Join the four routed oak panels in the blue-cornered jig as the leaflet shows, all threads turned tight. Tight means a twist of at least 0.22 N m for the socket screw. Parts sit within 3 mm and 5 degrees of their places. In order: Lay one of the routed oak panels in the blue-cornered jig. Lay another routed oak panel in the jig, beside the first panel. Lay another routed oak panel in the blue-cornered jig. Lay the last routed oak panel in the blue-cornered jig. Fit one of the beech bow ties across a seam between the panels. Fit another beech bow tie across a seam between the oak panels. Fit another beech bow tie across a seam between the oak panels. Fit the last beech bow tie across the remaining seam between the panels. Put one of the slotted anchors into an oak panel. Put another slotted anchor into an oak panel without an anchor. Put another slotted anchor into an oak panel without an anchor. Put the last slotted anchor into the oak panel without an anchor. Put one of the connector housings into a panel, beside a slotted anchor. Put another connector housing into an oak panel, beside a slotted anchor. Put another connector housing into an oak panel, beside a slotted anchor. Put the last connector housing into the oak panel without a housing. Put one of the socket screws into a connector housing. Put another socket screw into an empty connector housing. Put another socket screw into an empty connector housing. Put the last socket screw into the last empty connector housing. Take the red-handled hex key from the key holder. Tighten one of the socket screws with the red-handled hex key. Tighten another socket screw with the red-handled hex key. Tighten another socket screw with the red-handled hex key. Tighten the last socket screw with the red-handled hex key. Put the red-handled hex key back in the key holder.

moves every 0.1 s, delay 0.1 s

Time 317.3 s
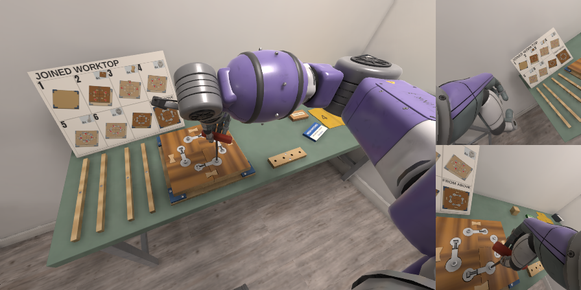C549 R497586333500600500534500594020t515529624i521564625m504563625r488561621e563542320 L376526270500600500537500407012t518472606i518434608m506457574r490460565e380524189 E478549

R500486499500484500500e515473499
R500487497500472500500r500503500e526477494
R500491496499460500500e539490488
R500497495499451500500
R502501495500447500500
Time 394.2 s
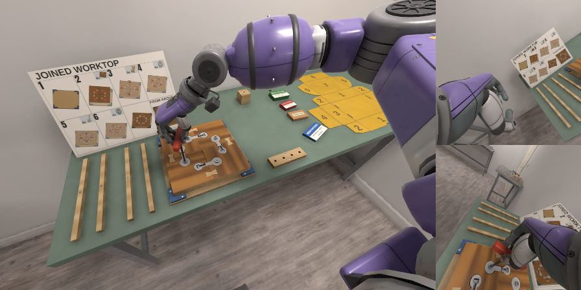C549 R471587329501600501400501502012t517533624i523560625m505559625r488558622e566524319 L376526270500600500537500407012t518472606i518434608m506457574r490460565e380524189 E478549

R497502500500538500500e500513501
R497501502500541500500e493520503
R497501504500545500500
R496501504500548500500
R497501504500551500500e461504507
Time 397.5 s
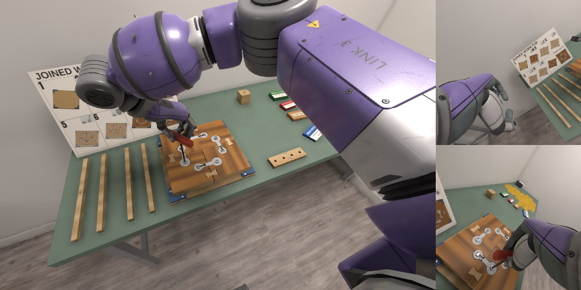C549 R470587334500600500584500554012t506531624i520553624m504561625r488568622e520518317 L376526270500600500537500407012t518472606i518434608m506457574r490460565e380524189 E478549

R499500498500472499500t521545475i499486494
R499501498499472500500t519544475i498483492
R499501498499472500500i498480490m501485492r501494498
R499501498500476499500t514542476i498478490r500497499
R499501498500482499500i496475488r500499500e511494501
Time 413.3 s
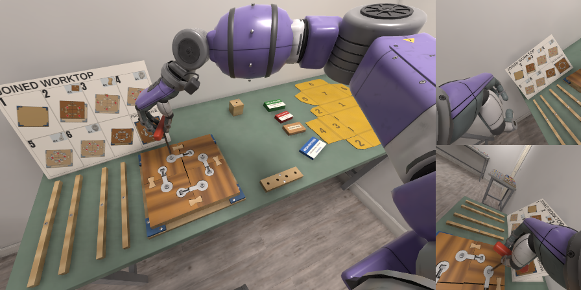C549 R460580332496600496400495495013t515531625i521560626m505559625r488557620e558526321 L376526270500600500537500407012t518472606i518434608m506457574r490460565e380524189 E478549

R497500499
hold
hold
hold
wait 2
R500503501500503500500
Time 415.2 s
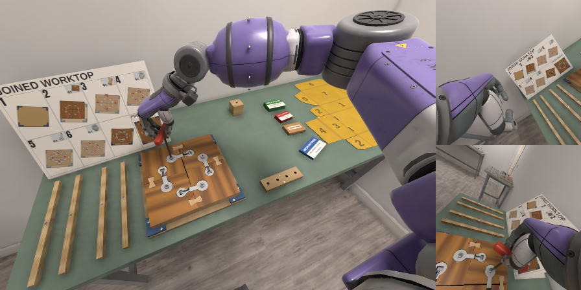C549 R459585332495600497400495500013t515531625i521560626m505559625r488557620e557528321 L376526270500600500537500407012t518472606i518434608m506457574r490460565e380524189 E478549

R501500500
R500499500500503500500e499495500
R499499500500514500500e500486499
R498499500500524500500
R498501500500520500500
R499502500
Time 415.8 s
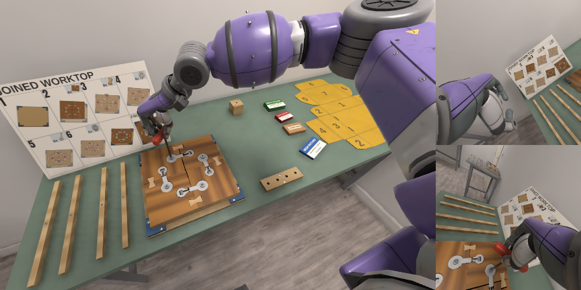C549 R459585333495600498403495523013t515531625i521560626m505559625r488557620e558523321 L376526270500600500537500407012t518472606i518434608m506457574r490460565e380524189 E478549

R500502500
hold
hold
R500500500
R500499500500498500500
R502499500500486500500
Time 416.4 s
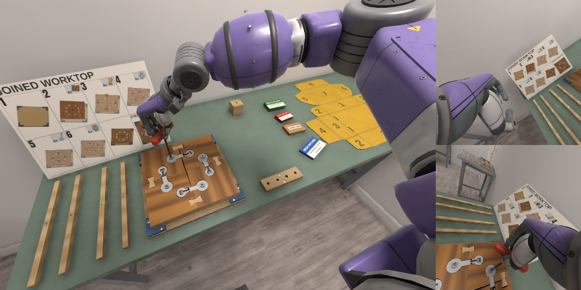C549 R459585332495600498404495526013t515531625i521560626m505559625r488557620e557522321 L376526270500600500537500407012t518472606i518434608m506457574r490460565e380524189 E478549

R503499501500474500500
R503500501500467500500
R503500500500467500500
R502501499500477501500
R500503500
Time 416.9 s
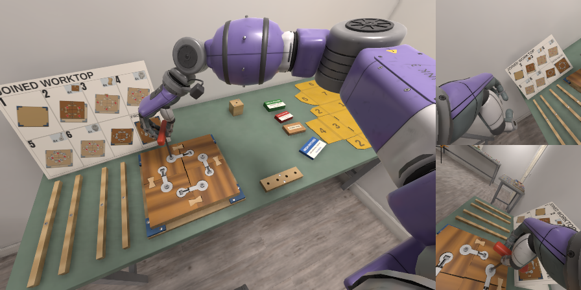C549 R460585332496600495403495478013t515531625i521560626m505559625r488557620e556530322 L376526270500600500537500407012t518472606i518434608m506457574r490460565e380524189 E478549

hold
R500501500
hold
hold
R499501500500512499500e505489499
R498502500500523499500
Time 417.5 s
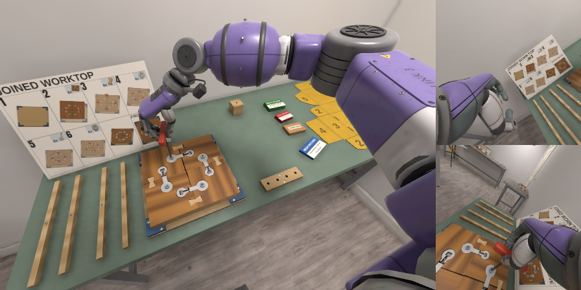C549 R460586332496600495403495475013t515531625i521560626m505559625r488557620e555532322 L376526270500600500537500407012t518472606i518434608m506457574r490460565e380524189 E478549

R498502500500528500500e504472498
R498502500500530500500
R498502500500530500500e494467496
R497502500500530500500
R497502501499531500500
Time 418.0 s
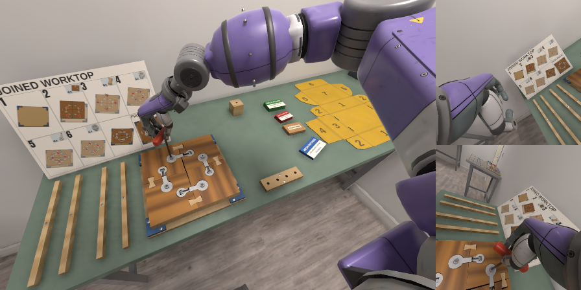C549 R459586333495600498403496525013t515531625i521560626m505559625r488557620e556517321 L376526270500600500537500407012t518472606i518434608m506457574r490460565e380524189 E478549

R497502502499532500500
R497502503500536500500e482503502
R497502504501543500500
R497501504500549500500e461501500
R498502505500552500500e453500497
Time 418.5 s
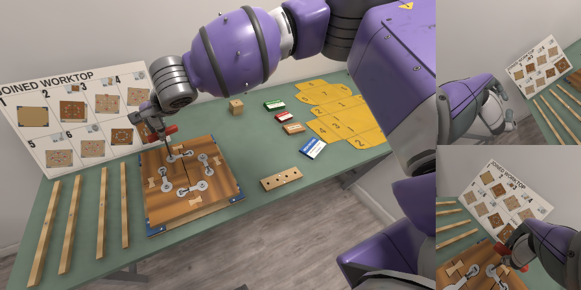C549 R457586334494600501439495579013t515531625i521560626m505559625r488557620e547515321 L376526270500600500537500407012t518472606i518434608m506457574r490460565e380524189 E478549

R499502505500553499500e449502494
R500501505500552499500e451507492
R501501504500548499500e456510491
R502501502500538499500e468510492
R502501501500526499500
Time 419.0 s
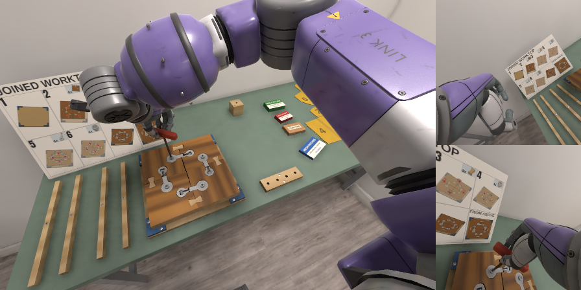C549 R457586337497600505528496596013t515531625i521560626m505559625r488557620e523517318 L376526270500600500537500407012t518472606i518434608m506457574r490460565e380524189 E478549

R501501500500512499500
hold
hold
Rt501514496i499493498m499498499
Rt500505499i500497499m500499500r500499500
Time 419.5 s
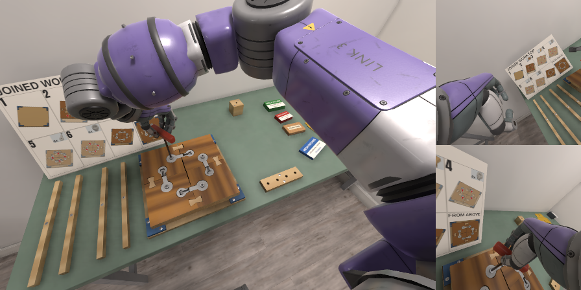C549 R457586337499600506550495587013t515531625i521560626m505559625r488557620e518519316 L376526270500600500537500407012t518472606i518434608m506457574r490460565e380524189 E478549

Rt500499500i500501500m501500500r500501500
Rt500499500m501501500
Rt500498500i500502500m500502500r500502500
Rt500498500i500502500m500503500r500503500
Rt500496500i500505500m500505500r500506500
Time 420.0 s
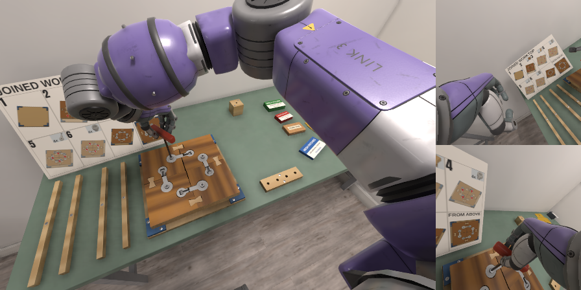C549 R458586337499600506550495587018t515529625i521562626m505561625r488559620e518519316 L376526270500600500537500407012t518472606i518434608m506457574r490460565e380524189 E478549

Rt500493500i500508500m500509500r500510501
Rt500495499m499508500r500509502
Rr500507501
Rr500503501
hold
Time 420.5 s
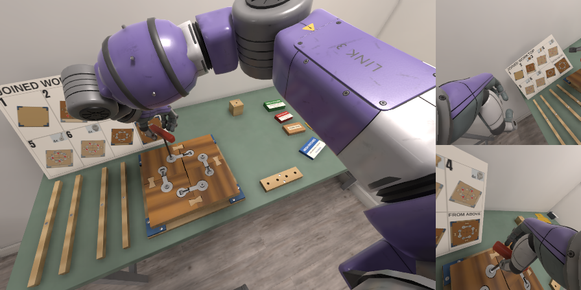C549 R458586337499600506550495587033t515523624i521571626m504570625r488570621e517520316 L376526270500600500537500407012t518472606i518434608m506457574r490460565e380524189 E478549

hold
R500500500498501500500
R500500501497504500500
R501499501496508500500
R501497501496511500500
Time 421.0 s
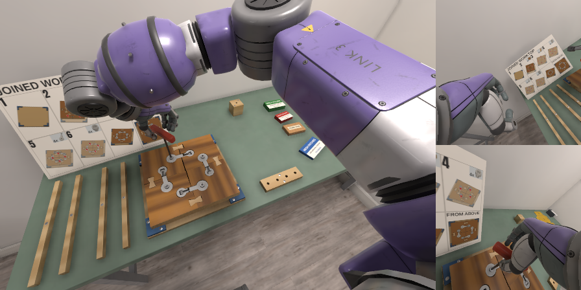C549 R458586337499600503553498585033t515523624i521571626m504571625r488571622e517520316 L376526270500600500537500407012t518472606i518434608m506457574r490460565e380524189 E478549

R501493501
R500488500499498500500
R500485499500485500500
R499487498500473500500e519483504
R498492497500461500500
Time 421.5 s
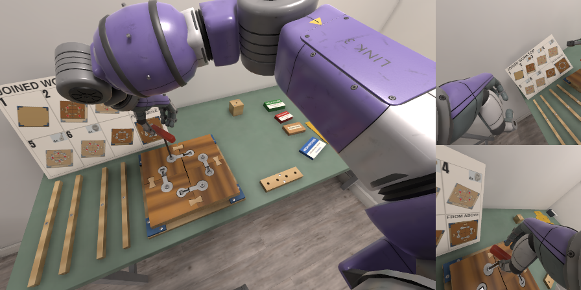C549 R458581337499600500547500588033t515523624i521571626m504571625r488571622e519518317 L376526270500600500537500407012t518472606i518434608m506457574r490460565e380524189 E478549

R499497496500452500500r500501500
R500500495500448500500e545497509
R500500495500447500500e545497506
R501500495500446500500e548503505
R503500495500447501500e544505502
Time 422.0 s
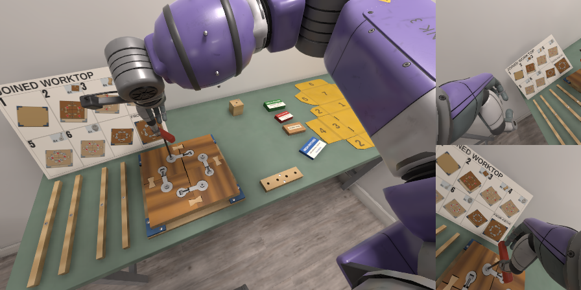C549 R457579334501600500457500591033t515523624i521571626m504571625r488572622e539513320 L376526270500600500537500407012t518472606i518434608m506457574r490460565e380524189 E478549

R503500497500451501500e535505500
R503499498499456500500e522502499
R503501499499459500500
R503499500500461501500
R503499500500462501500e507527503
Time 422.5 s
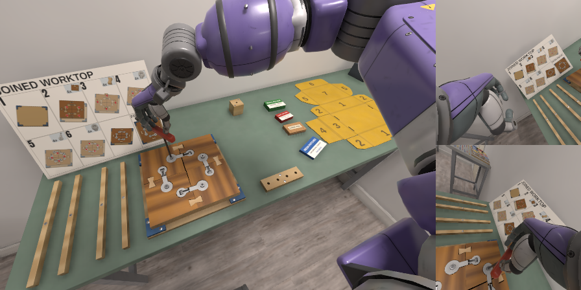C549 R459579333500600500404500528033t515523624i521571626m504571625r488572622e555515320 L376525269500600500537500407012t518472606i518434608m506457574r490460565e380524189 E478549

R503501500500460500500e499542504
R504502501500456500500
R505503501500454500500
R503502501500459500500
R502505500500466500500
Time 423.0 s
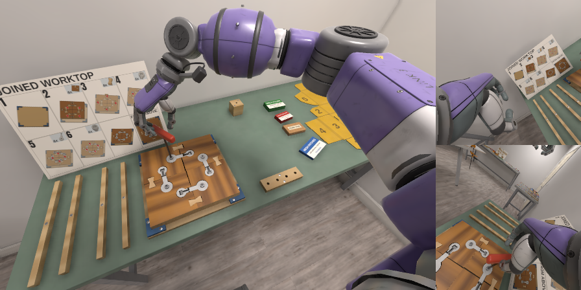C549 R461580333499600500412499452033t515523624i521571626m504571625r488572622e551532322 L376526270500600500537500407012t518472606i518434608m506457574r490460565e380524189 E478549

R502509500500479500500
R501512501501490500500
R501513501
R500511500500505499500
R498506499500521499500
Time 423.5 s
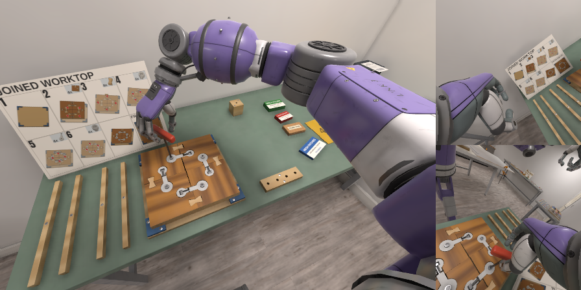C549 R462585333499600500428499431033t515523624i521571626m504571625r488572622e543537322 L376526270500600500537500407012t518472606i518434608m506457574r490460565e380524189 E478549

R497503499500536500500e528493501
R497500499500544500500
R496499499500545500500
R495499500500542501500
R496500500500539501500
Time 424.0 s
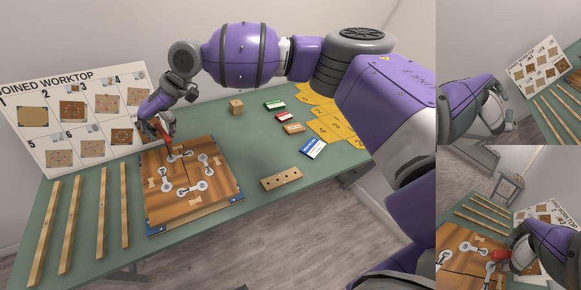C549 R460586333501600500400501493034t515522624i521571626m504571625r488572622e554533322 L376525270500600500537500407012t518472606i518434608m506457574r490460565e380524189 E478549

R497500500500539501500e499479499
R497500501500540501500
R496500502500541500500
R496500503499545500500e476498502
R497500505500548500500e468497501
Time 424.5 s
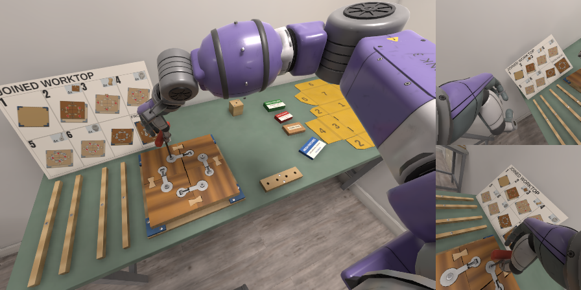C549 R458587333500600500422500563034t515522624i521571626m504571625r488572622e553525322 L376526270500600500537500407012t518472606i518434608m506457574r490460565e380524189 E478549

R498500505500549500500e462499500
R498499505500550500500e458501498
R499500505500549500500e456503495
R500500504500550499500e455504492
R502501504500549499500t500501500e458508491
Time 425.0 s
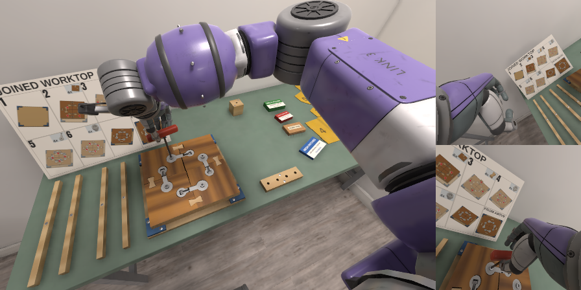C549 R457586336499600500501500600034t515522624i521571626m504571625r488572622e534525321 L376526270500600500537500407012t518472606i518434608m506457574r490460565e380525190 E478549

R502501503500550499500e460507489
R503501503499550499500t500501501e462494486
R503500502499547499500e465487484
R503499502500539500500e472493487
R502500501500529500500
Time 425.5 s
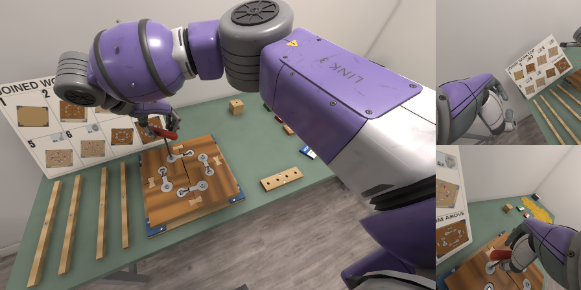C549 R459586338500600500579501561034t515522625i521571626m504571625r488572622e513524315 L376526270500600500537500407012t518472606i518434608m506457574r490460565e380524189 E478549

R502500501500515500500
R501500500500504500500t501501499
hold
hold
hold
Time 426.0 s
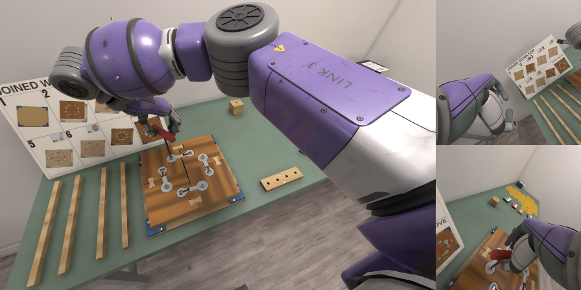C549 R459586338499600500590501544033t515523624i521571626m504571625r488572622e508525313 L376525270500600500537500407012t518472606i518434608m506457574r490460565e380524189 E478549

R499500500500498500500t500501500
R498497500500488500500e504490501
R498493499500477499500
R498488498500465500500t500499500e520478507
R497487497500455500500e529476509
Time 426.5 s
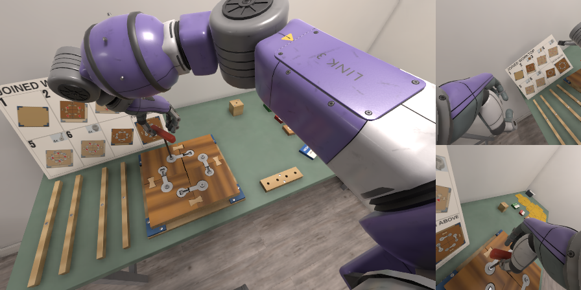C549 R458585338500600500576500565032t515524624i521571626m504571625r488572622e510522313 L376526270500600500537500407012t518472606i518434608m506457574r490460565e380524189 E478549

R498487496500451500500e536482511
R498491496500451500500
R499496496500452500500
R499497496500450500500
R500500495499451500500e543498506
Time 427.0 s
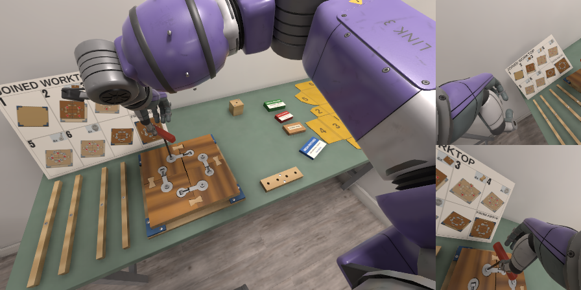C549 R457579336501600501495499600033t515523624i521571626m504571625r488572622e529513319 L376525270500600500537500407012t518472606i518434608m506457574r490460565e380524189 E478549

R501501495499451500500e543501504
R502500496499451501500e540504502
R503501497499453501500
R503500498499457500500
R503501499499461500500
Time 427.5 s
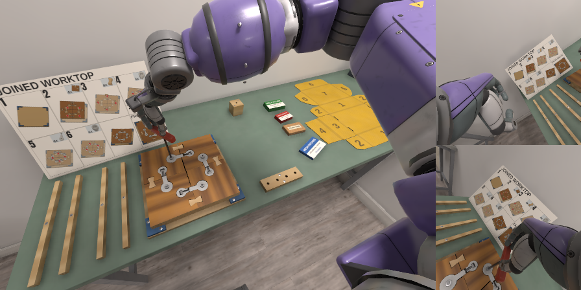C549 R458580333501600500418500557033t515523624i521571626m504571625r488572622e551515320 L376526270500600500537500407012t518472606i518434608m506457574r490460565e380524189 E478549

R503500500499462501500
R503500500500463501500
R503501500500463500500e499532504
R504501501500459499500
R505501501500455500500
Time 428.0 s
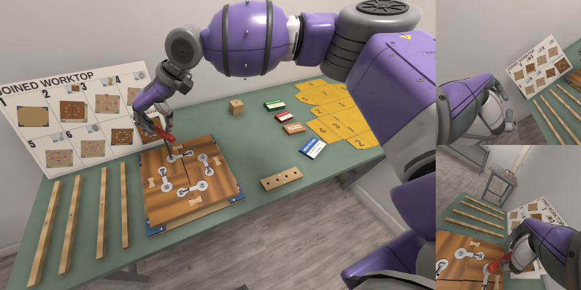C549 R460580332500600500401500489033t515523624i521571626m504571625r488572622e556524321 L376526270500600500537500407012t518472606i518434608m506457574r490460565e380524189 E478549

R503501501500457501500
R503504501500463500500
R502507501500474500500
R501511500500485500500
R501513500501493500500
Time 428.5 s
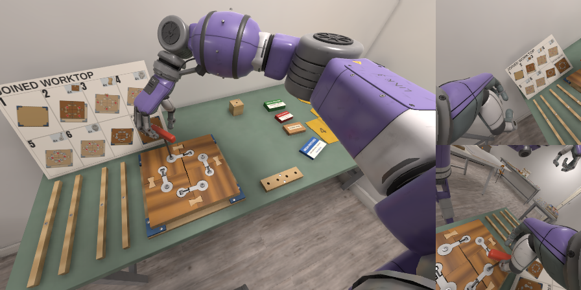C549 R462582333499600499428499431033t515523624i521571626m504571625r488572622e544534322 L376525270500600500537500407012t518472606i518434608m506457574r490460565e380524189 E478549

R500512500501499499500
R499509500501513499500e510499500
R497505499500529500500e525495500
R497501499500540500500e532490500
R497500499500544500500
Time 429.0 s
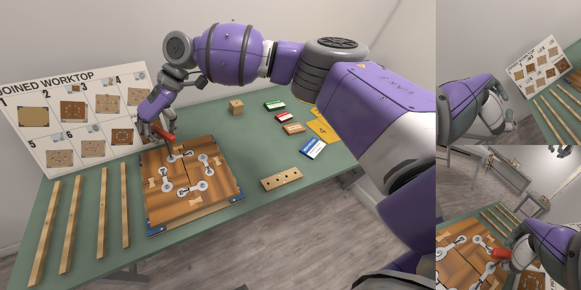C549 R461587333501600500413501451033t515523624i521571626m504571625r488572622e547536322 L376526270500600500537500407012t518472606i518434608m506457574r490460565e380524189 E478549

R496499499500543501500
R496499500500540501500
R496500500500539501500
R496500501500539500500
R497500502500540500500
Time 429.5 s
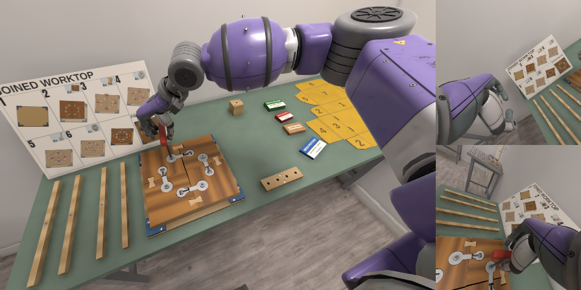C549 R459586333500600500403500526034t515522624i521571626m504571625r488572622e556526321 L376525270500600500537500407012t518472606i518434608m506457574r490460565e380524189 E478549

R497500502500542500500
R496500504500547501500
R496500505500549501500
R498500505500549500500e461501499
R499500504500549499500e456500496
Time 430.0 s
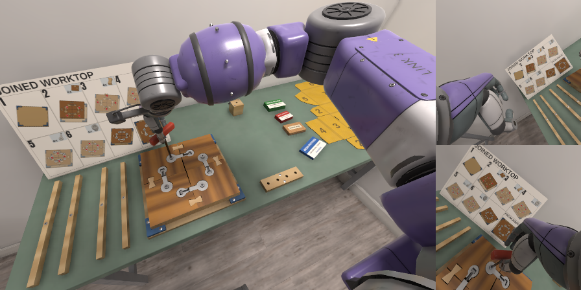C549 R457586334499600499455500589034t515522624i521571626m504571625r488572622e545525322 L376525270500600500537500407012t518472606i518434608m506457574r490460565e380524189 E478549

R500500504500550499500t500501500e455503494
R501501504500550499500e456506492
R502501504500549499500e459507490
R502500504500549499500e460497487
R503501503500550499500e460485483
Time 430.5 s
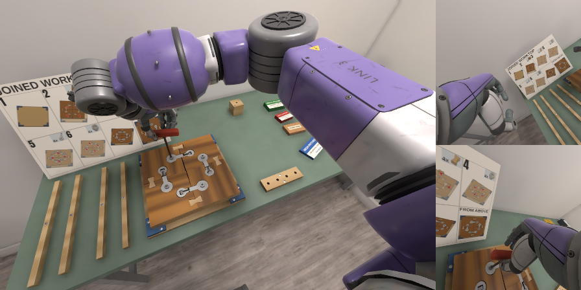C549 R458587337500600500545500589033t515523624i521571626m504571625r488572622e523527319 L376526270500600500537500407012t518472606i518434608m506457574r490460565e380524189 E478549

R503500502500544500500e467489485
R502499502501536500500
R503500501500523500500
R501500500500510500500
hold
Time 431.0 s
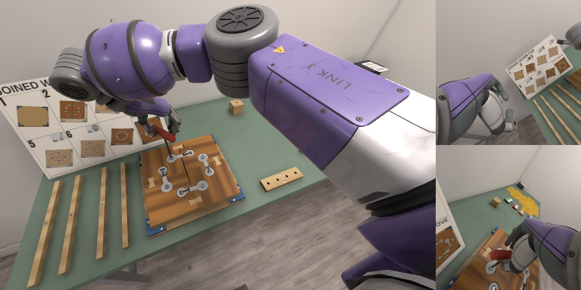C549 R459586338500600500590500545033t515523624i521571626m504571625r488572622e508525313 L376526270500600500537500407012t518472606i518434608m506457574r490460565e380524189 E478549

Rt499501500
R500500500
hold
hold
R499496500500489500500t501500500e506490502
R498492499499476500500e515482505
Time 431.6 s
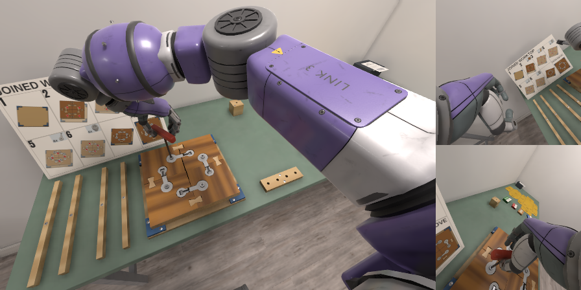C549 R459586338500600500589500546033t514523624i521571626m504571625r488572622e508526313 L376526270500600500537500407012t518472606i518434608m506457574r490460565e380524189 E478549

R498488498499463500500e523477508
R498486498500455500500e529476509
R498487497500451500500e536484511
R498492495500452501500
R498497495500452501500
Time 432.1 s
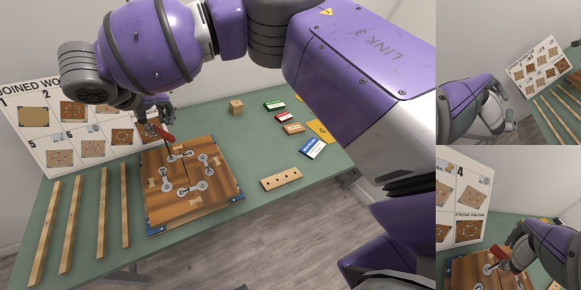C549 R457580337500600500531500595033t515523624i521571626m504571625r488572622e521516317 L376526270500600500537500407012t518472606i518434608m506457574r490460565e380524189 E478549

R499499496500452500500e541497508
R500500496499452500500e542498506
R502500496499452500500e542502504
R503499496500451500500e541504502
R503500496500452501500e536505500
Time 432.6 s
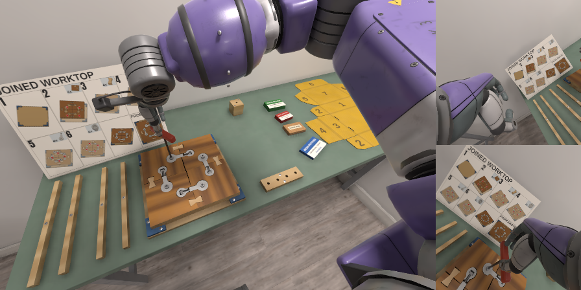C549 R457580334501600500452501588033t515523624i521571626m504571625r488572622e543514321 L376525270500600500537500407012t518472606i518434608m506457574r490460565e380524189 E478549

R503501497499455501500e527508500
R503500499499459500500
R503501500499461500500
R502499501500463501500
R503501500500462500500e498534504
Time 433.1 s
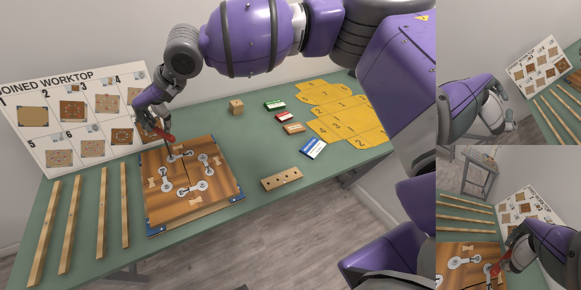C549 R459579333500600500401500517033t515523624i521571626m504571625r488572622e556518321 L376525270500600500537500407012t518472606i518434608m506457574r490460565e380524189 E478549

R504501500500459500500
R505502501500456500500
R504501501500457500500
R503503501500463500500
R501508501500475500500
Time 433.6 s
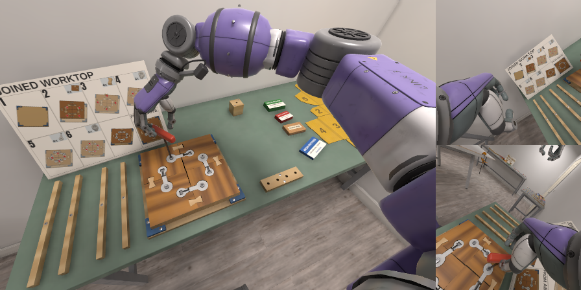C549 R461580333500600499417499444033t515523624i521571626m504571625r488572622e549533322 L376525270500600500537500407012t518472606i518434608m506457574r490460565e380524189 E478549

R501512500500487500500
R501513500501494500500
R500511500501499500500
R499508500500514499500e512499500
R497505499500532499500e526493500
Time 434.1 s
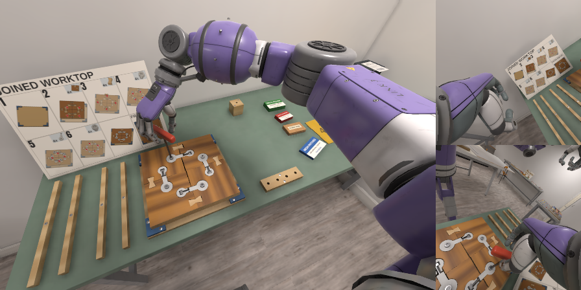C549 R461586333500600500427500432033t515523624i521571626m504571625r488572622e543537322 L376525270500600500537500407012t518472606i518434608m506457574r490460565e380524189 E478549

R497501499500541500500e532489499
R497500499500544501500
R496500499500543501500
R495499500500539500500
R496499500500538500500e501475499
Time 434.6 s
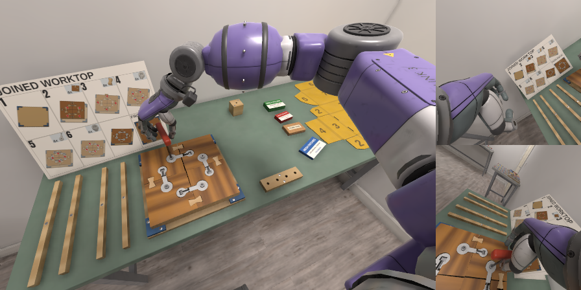C549 R460587333500600500400500501033t515523624i521571626m504571625r488572622e555531322 L376526270500600500537500407012t518472606i518434608m506457574r490460565e380524189 E478549

R497500501500538500500e496477499
R497500502500539501500
R496500503500542501500
R496500503500546500500
R496499504500549500500e465498501
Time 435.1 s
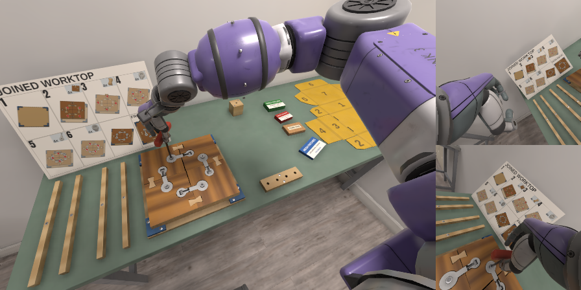C549 R458587334500600500427500568033t515523624i521571626m504571625r488572622e552523322 L376526270500600500537500407012t518472606i518434608m506457574r490460565e380524189 E478549

R498500505500549500500e461498499
R499500505500549500500e457500496
R500500505500550500500e455503494
R501500504500550499500e456506492
R502501504500550499500e458509490
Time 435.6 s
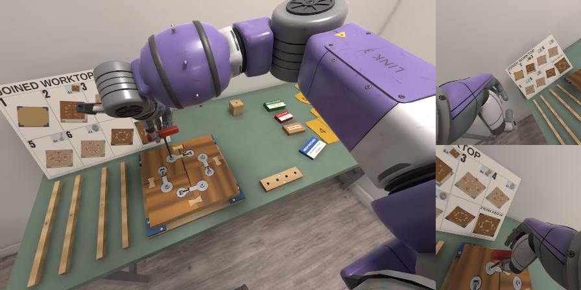C549 R457587336499600500509500600033t515523624i521571626m504571625r488572622e532523321 L376526270500600500537500407012t518472606i518434608m506457574r490460565e380524189 E478549

R502500504500550499500e462507488
R503501503499549499500e463497485
R503500502499544500500e467490485
R502498501501535500500
R502500500500523499500
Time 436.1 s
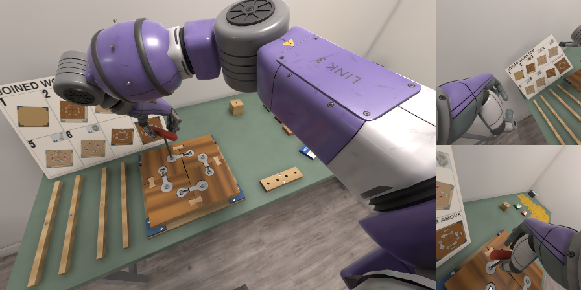C549 R459587338500600500582501557033t515523624i521571626m504571625r488572622e512524314 L376526270500600500537500407012t518472606i518434608m506457574r490460565e380524189 E478549

R501500500500510500500
hold
R500500500500500500500
hold
hold
